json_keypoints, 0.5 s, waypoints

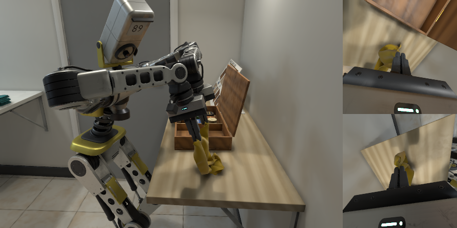R 449 -238 986, 32 7 -94, -93 -15 -33, 3. L 440 -89 986, 27 10 -96, 83 48 28, 2. Base. Camera 599 -903 1311, -31 89 -34, 95 33 -1
{"right": {"points": [409.7, -245.9, 1099.6, 459.0, -236.3, 990.1, 438.0, -239.7, 982.7]}, "left": {"points": [408.0, -101.9, 1100.9, 449.4, -84.2, 989.2, 431.2, -94.7, 982.9]}, "base": [0.0, 0.0, 0.000]}

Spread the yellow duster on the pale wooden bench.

{"right": {"points": [472.0, -274.6, 1178.4, 540.0, -259.4, 1079.9, 519.1, -263.8, 1067.9]}, "left": {"points": [450.1, -114.1, 1179.3, 513.8, -93.9, 1079.0, 495.0, -101.3, 1068.2]}}
